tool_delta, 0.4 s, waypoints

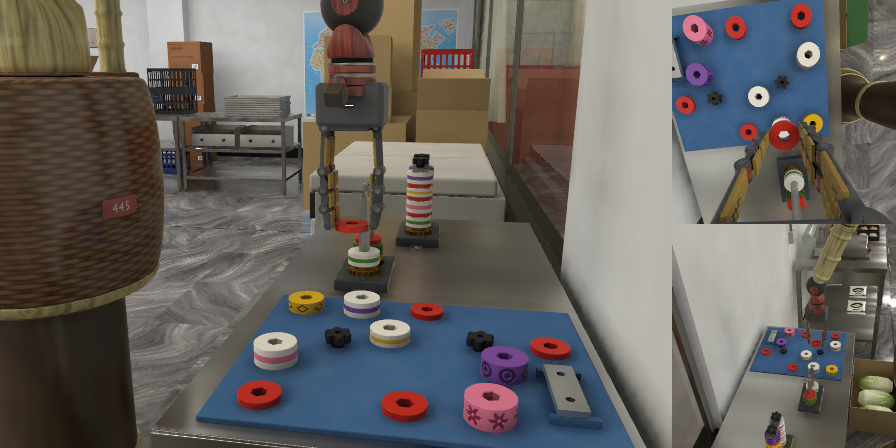R 23 195 826, 1 100 -1, -97 1 25, 47. Base. Camera 361, 0 25 97, 100 0 0

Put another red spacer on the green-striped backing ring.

R351515452499499493491 B500500500
